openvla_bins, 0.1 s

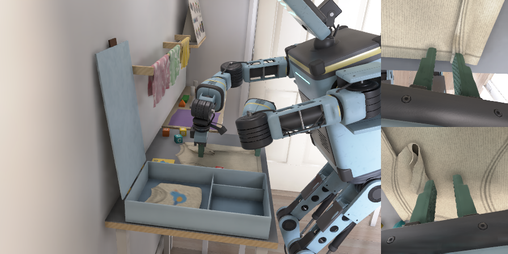R 45 101 1372, 0 81 59, -15 59 -80, 24. L 281 100 1404, 0 81 59, 15 -59 80, 24. Base. Camera 648, 4 -92 -38

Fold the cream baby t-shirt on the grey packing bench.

127 124 121 124 128 129 82 127 124 122 126 128 128 69 128 128 128
